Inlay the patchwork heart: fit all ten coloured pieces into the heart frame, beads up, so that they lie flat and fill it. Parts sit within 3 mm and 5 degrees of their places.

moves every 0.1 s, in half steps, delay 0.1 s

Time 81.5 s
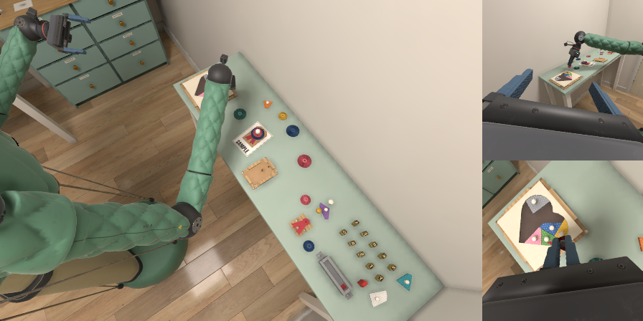C568 R480714426494587549599501511012e454699279 L355667448599507487486537408110e250699345

R470514564501464501500e513478570
R472518553501468501500
R480524538501474501500
R487528523500478500500
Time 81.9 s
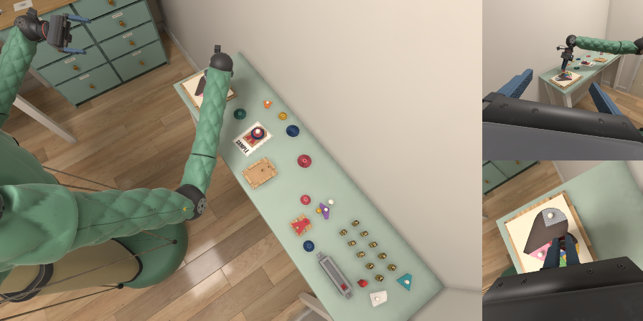C568 R473719441480587545592501538012e457694294 L355667448599507487486537408110e250699345

R495526509501486499500
R497520500501492499500
R497514497500496500500
R500506497
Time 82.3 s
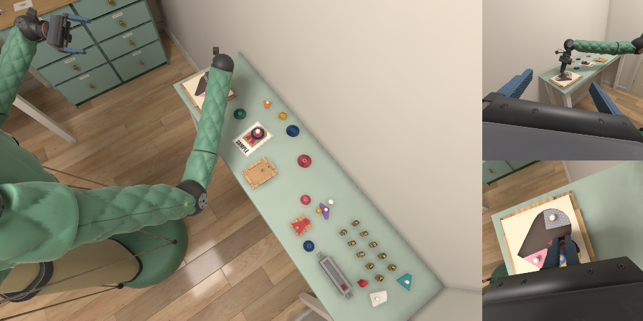C568 R472724442478587544589500545012e458693295 L355667448599507487486537408110e250699345

R500502497
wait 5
R500496497
hold
hold
hold
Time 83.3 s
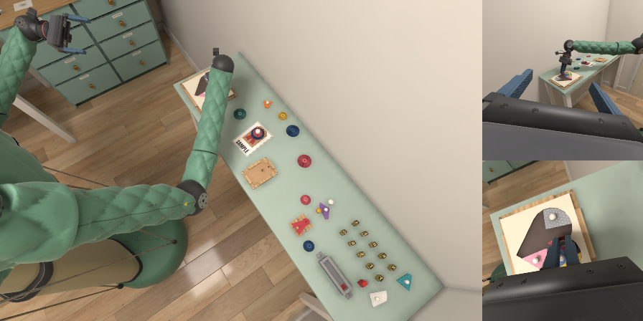C568 R472725442477587543589501545012e458693295 L355667448599507487486537408110e250699345

R503500497
R504504496
R504506496
R501506496
R500506497
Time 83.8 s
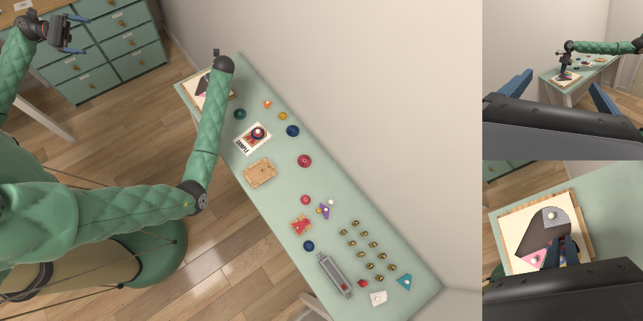C568 R472726442477587543589501545012e458693295 L355667448599507487486537408110e250699345

R500506497
R505504497
R510500495
R512498495
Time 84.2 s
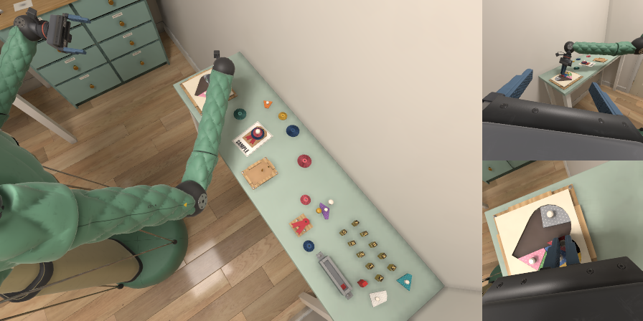C568 R473728442477587543589501545012e458693295 L355667448599507487486537408110e250699345

R511498494
R508498494
R504498496501500501510
R501498499501500501508
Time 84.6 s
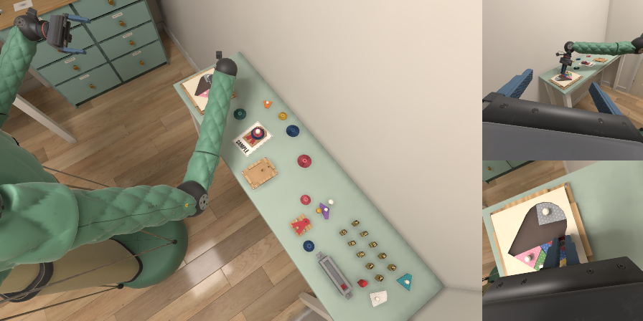C568 R475728441477587544589501545012e459693294 L355667448599507487486537408110e250699345

R500498497500500500500
hold
hold
hold
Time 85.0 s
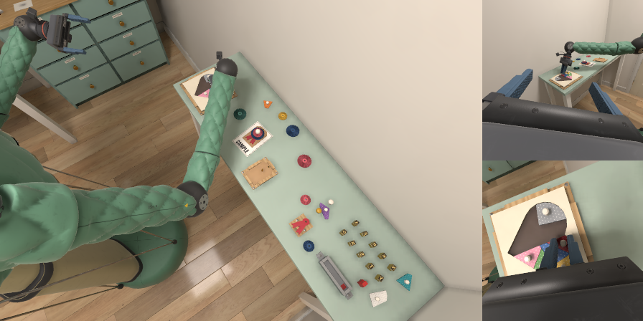C568 R475728441477587544589501545020e459693294 L355667448599507487486537408110e250699345

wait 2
R501476499
R504452496500504500500
R517432481500512500500
R532426461500522500500
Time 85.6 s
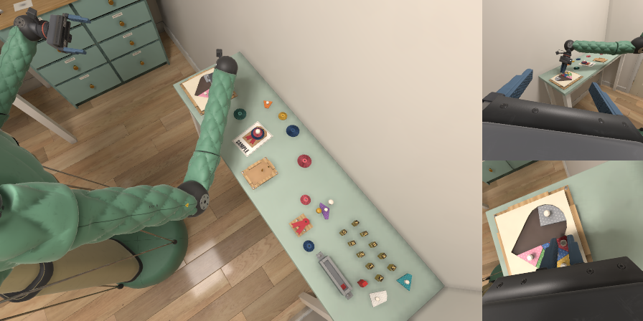C568 R476722441478587544590501543020e460692293 L355667448599507487486537408110e250699345

R551436439501528501500e507508458
R565456421501530501507e505510446
R573476412500530500500e506510436
R577490410500530500500e506510433
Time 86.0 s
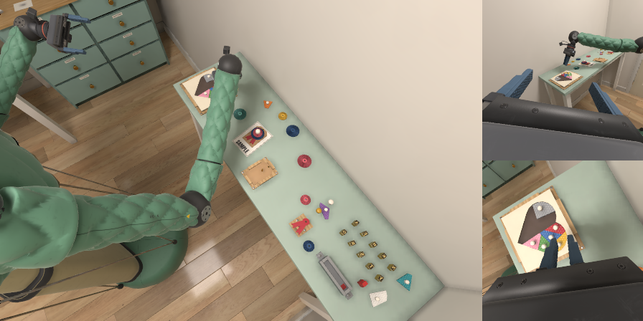C568 R487711427487587548597501524020e462695281 L355667448599507487486537408110e250699345

R578498409500530500500
R576498407500532500500
R576496407501532499500
R578498406501530499500
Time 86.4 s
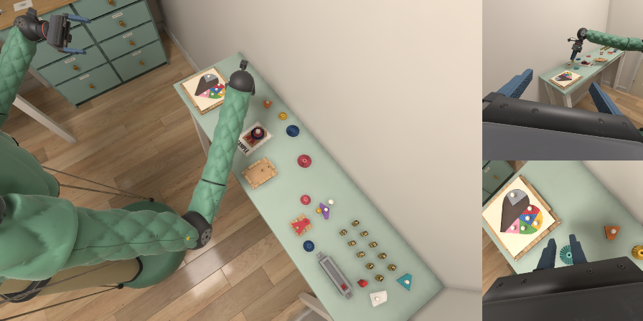C568 R501710411497587550600501505027e462696269 L355667448599507487486537408110e250699345

R578498406500530500500e495504442
R578500406500532500500
R572500409500530500500
R576498407500530500500
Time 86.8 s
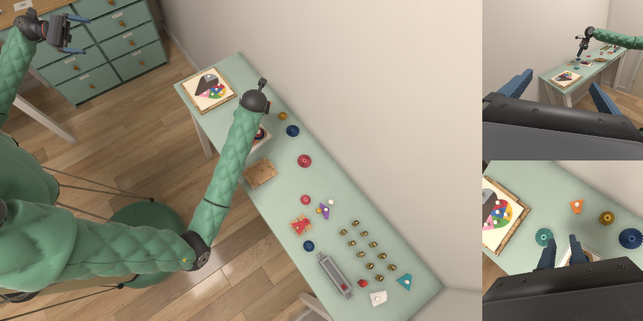C568 R517710392508586550598501482027e461697254 L355667448599507487486537408110e250699345

R578498406500532500500
R574498408500532500500e492502458
R574498408500530497500e491500462
R575498406500530497500e493498462
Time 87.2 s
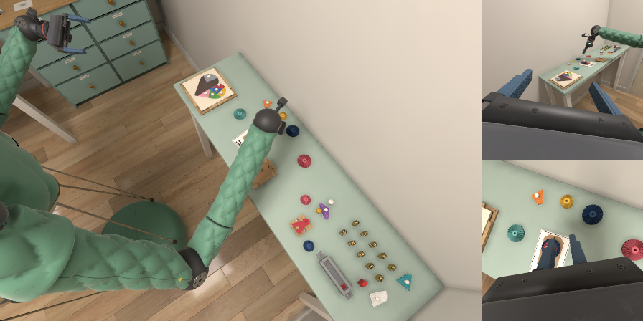C568 R535710370520586546591501458027e460697240 L355667448599507487486537408110e250699345

R575498406500530500500e495496466
R574500408500530500500
R575498406499532499500
R574498408499532499500
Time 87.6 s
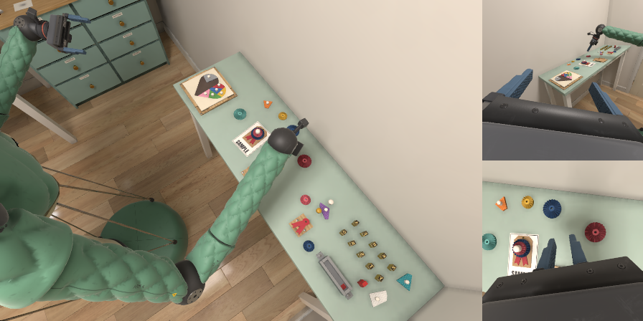C568 R549710353529586542581501441027e459696234 L355667448599507487486537408110e250699345

R572496406501532499500
R575498403501532499500
R572498406500530500500
R575496403499530499500
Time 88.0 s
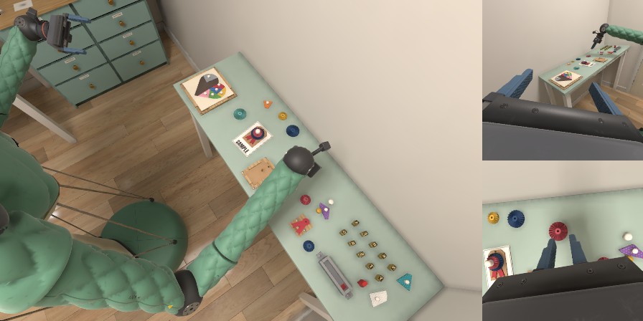C568 R565710333538586534566501424027e458695228 L356667448599507487485537408110e250699345

R575496403499532499500
R571498408499532499500
R571496408499530499500
R571496405499530499500
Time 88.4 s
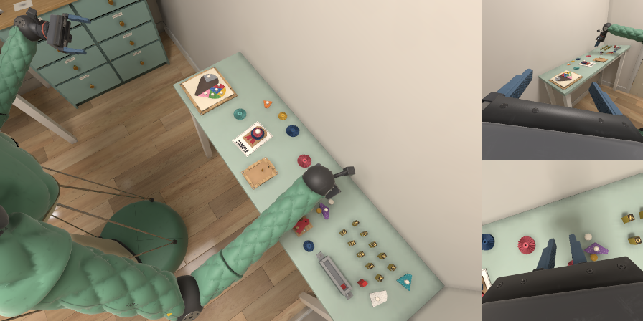C568 R581711313545586524547501412027e460694225 L356667448599507487485537408110e250699346

R571496405500530497500
R569498406501532499500
R571496405500532500500
R572494403499532499500
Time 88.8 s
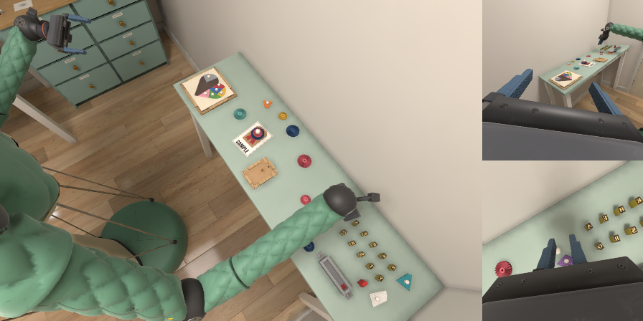C568 R598711291550586513523501403027e465691223 L356667448599507487485537408110e250699346

R572494403499532499500
R569496404499532499500
R567496407499530499500
R568494408499530499500
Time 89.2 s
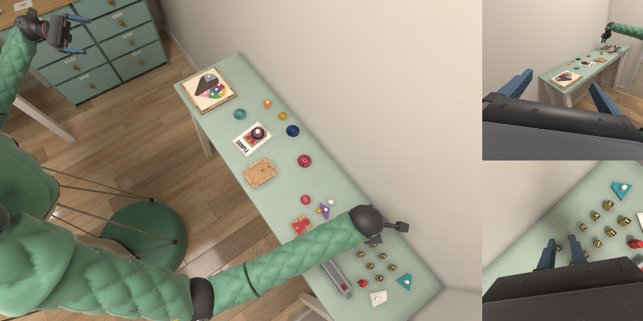C568 R612711273551586502503501400027e470688224 L356667448599507487485537408110e250699346

R569494406499530499500
R568496408499532499500
R568498405499532499500
R567504407499530499500
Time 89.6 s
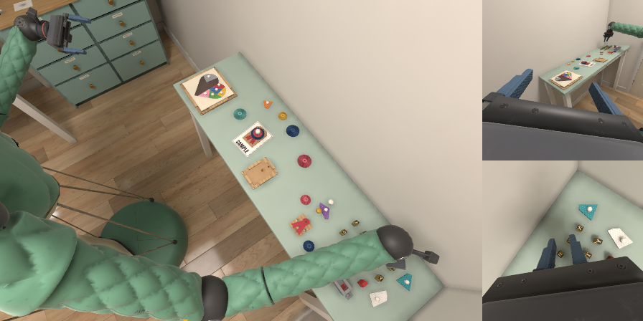C568 R627711253551586490481500402027e479682225 L356667448599507487485537408110e250699346

R560514414500528497500
R548526430499526499500
R532534451499520499500
R518538471499516499500
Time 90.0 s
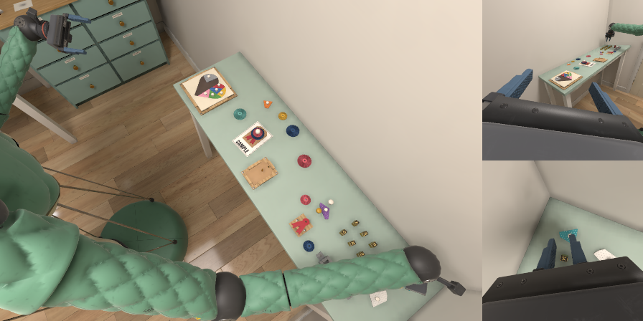C568 R641715235548585480461500408027e489675228 L356667448599507487485537408110e250699345

R508532485500512500500
R502518494
R499506499499502499500
hold
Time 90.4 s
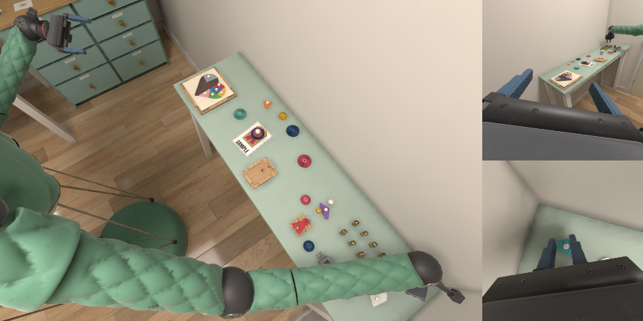C568 R644722231546586476453500412027e493673231 L356667448599507487485537408110e250699345

R497496500
hold
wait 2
R496494502
R495494503
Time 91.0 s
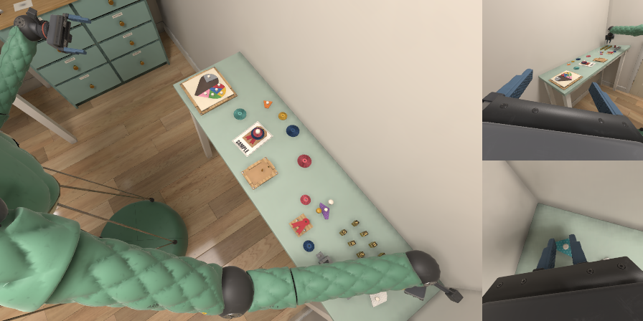C568 R644723231546585475453499412027e493673231 L356667448599507487485537408110e250699345

R495494503
hold
hold
R493506499
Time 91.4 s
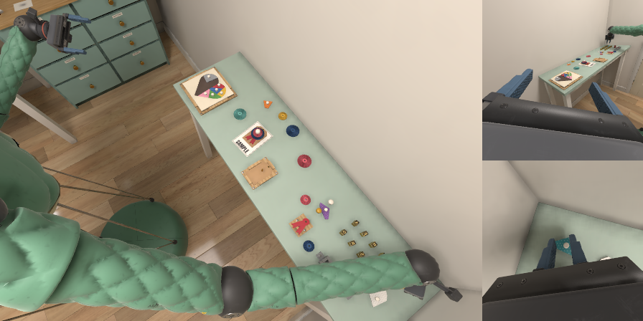C568 R643723231546585475453500412027e492673231 L356667448599507487485537408110e250699345

R490514499
R489520501501502499500
R492518501
R493520502
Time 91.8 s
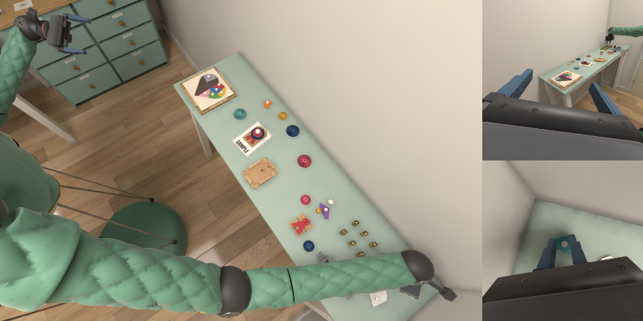C568 R642727231546585475452500412027e491674231 L356667448599507487485537408110e250699345

R494518500
R497510500
R499502499
hold
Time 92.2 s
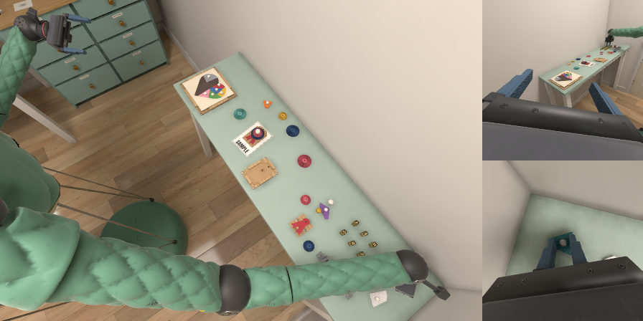C568 R642730232546585475452500412027e491675232 L356667448599507487485537408110e250699345

hold
R497496500500500500480
hold
hold
hold
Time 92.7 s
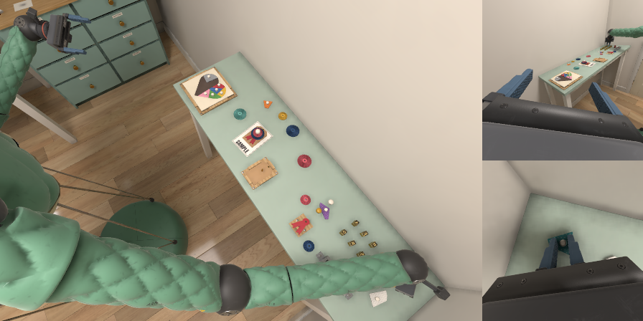C568 R642731231546585475452500412012e491675232 L356667448599507487485537408110e250699345

hold
hold
R496478499500498500500
R496458502500496500500
R491436510500486500500
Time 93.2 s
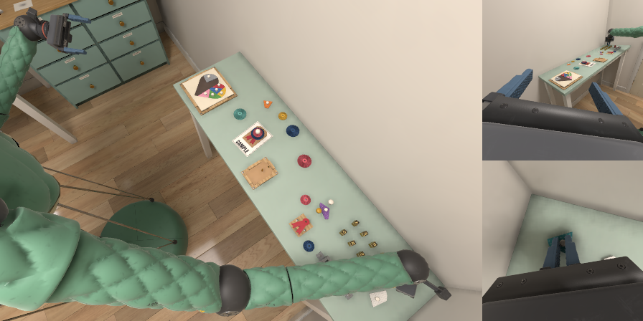C568 R642727232547585476454500411012e490675231 L356667448599507487485537408110e250699345

R481424521500476500500
R463422542500468500500
R444432563501464501500
R430454579501460501500
